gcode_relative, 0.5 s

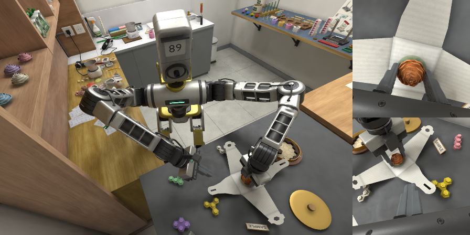R 448 108 114, 17 72 -67, 97 -23 0, 0. L 441 280 20, 0 -1 -100, 96 30 0, 47. Base. Camera 690 32 721, -66 -5 -75, 2 100 -9

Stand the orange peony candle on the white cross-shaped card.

T2 G91 G1 X0.0 Y-0.3 Z-4.2 A0.0 B0.0 C0.0 S63.2
